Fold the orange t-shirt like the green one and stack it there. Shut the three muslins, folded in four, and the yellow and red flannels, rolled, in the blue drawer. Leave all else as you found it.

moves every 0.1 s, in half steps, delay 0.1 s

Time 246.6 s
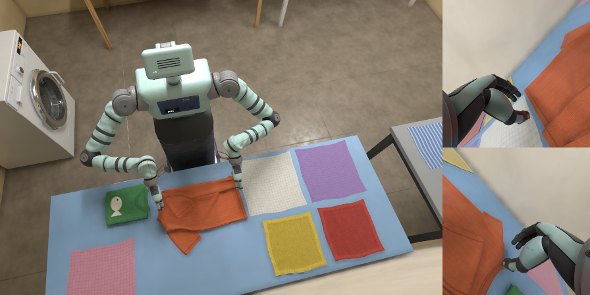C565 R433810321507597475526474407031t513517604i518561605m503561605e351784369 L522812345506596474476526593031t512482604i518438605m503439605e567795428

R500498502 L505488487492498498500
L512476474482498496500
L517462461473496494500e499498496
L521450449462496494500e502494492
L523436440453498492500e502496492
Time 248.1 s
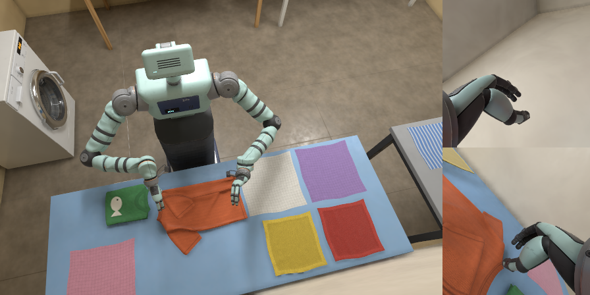C565 R433810321507597475526474407031t513517604i518561605m503561605e351784369 L512767311482525405532593518031t512483604i518438605m503439605e566790418

L417556513538560484500e495488474
L433568518554548487500e495488476
L450574522564536489500e495488476
L471580518570520487500e495488476
L493580515573504485500e497484475
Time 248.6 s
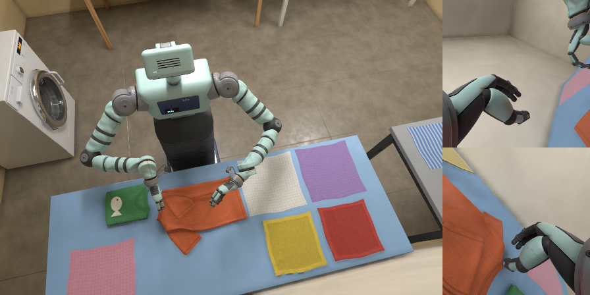C565 R433810321507597475526474407031t513517604i518561605m503561605e351784369 L495788316455568442553573543031t512483604i518438605m503439605e565787412

L512574513571488485500e497482477
L531568509567476484500e498482479
L542558503561464483500e496480479
L551548499551456482500e496482479
L558536496541450482500e496484481
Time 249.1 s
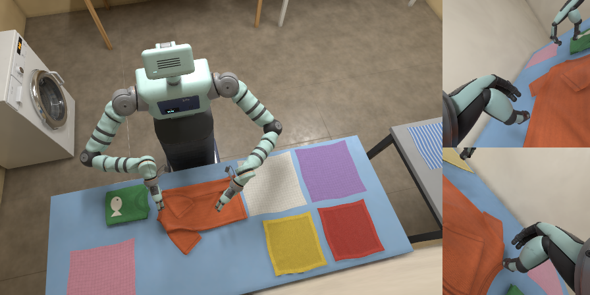C565 R433810321507597475526474407031t513517604i518561605m503561605e351784369 L505808318476596483542526587031t512483604i518438605m503439605e565782407

L563526493532448482500e496486481
L561514493524448483500e496488483
L557506494516450485500
L553500493509454488500
L546496494504460489500
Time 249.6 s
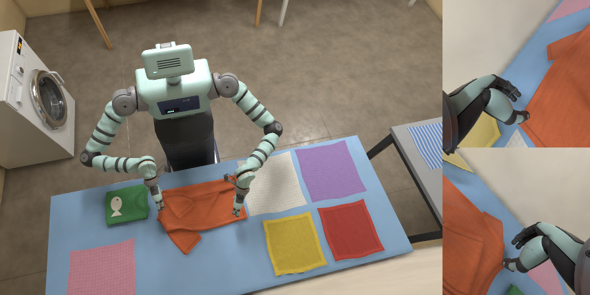C565 R433810321507597475526474407031t513517604i518561605m503561605e351784369 L522813316494600497499503600031t512483604i518438605m503439605e565779403

L536494495502468490500
L527494498500476492500
L518494500499482494500
L508494500
hold
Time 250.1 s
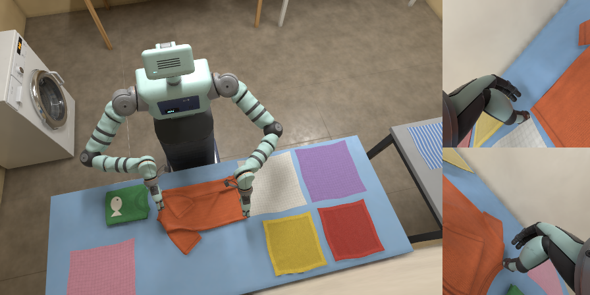C565 R433810321507597475526474407031t513517604i518561605m503561605e351784369 L529812315501600497478503598031t512483604i518438605m503439605e564778402

hold
R508496490502498500500t500501500 Li500501500
R520498476504498501500 L500498502t501499500m500501500
R531498460506496501500i500499500m500499500 L502500500
R538500449508494502500i500501500m501500500 L502502498
